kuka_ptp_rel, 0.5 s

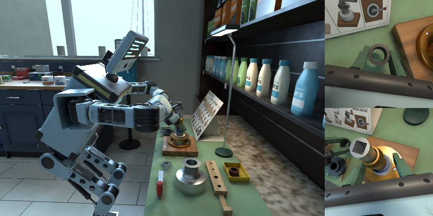R joints 129 28 -96 117 -126 65 69, 547 -3 137, 55 34 -76, 50 -86 -2, 63. L joints 121 51 -102 117 47 -49 -126, 579 167 50, 57 -31 -76, -48 -88 0, 44. Torso joints 258. Base. Camera 480 -1055 559, -3 96 -28, 100 4 1

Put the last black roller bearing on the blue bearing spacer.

R: PTP_REL {A1 4.91, A2 6.36, A3 2.74, A4 9.06, A5 5.24, A6 4.41, A7 1.72}
R: GRIP(105.6)
L: PTP_REL {A1 8.72, A2 -1.73, A3 3.34, A4 2.98, A5 10.62, A6 -6.93, A7 -1.12}
L: GRIP(34.7)
SET_torso({t1 1.6})
